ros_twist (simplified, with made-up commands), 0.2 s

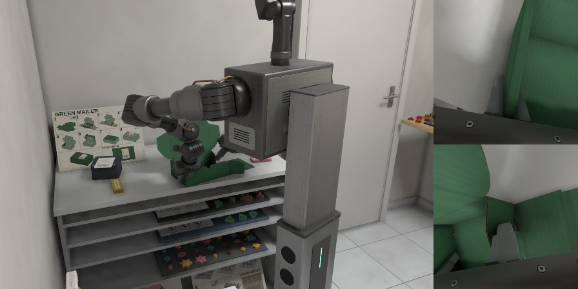R 506 -125 52, 48 37 -80, -12 -87 -48, 0. L 484 108 18, 53 -8 -85, -14 -99 0, 9. Base. Camera -750 969 728, 71 -62 -34, -66 -75 -1

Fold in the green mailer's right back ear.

right_twist: {linear: {x: 0.070, y: 0.112, z: -0.021}, angular: {x: -0.16, y: -0.11, z: -0.08}}
right_gripper: {position: 0.000}
left_twist: {linear: {x: 0.000, y: 0.000, z: 0.000}, angular: {x: 0.00, y: 0.00, z: 0.00}}
left_gripper: {position: 0.005}
cmd_vel: {linear: {x: 0.000, y: 0.000}, angular: {z: 0.00}}
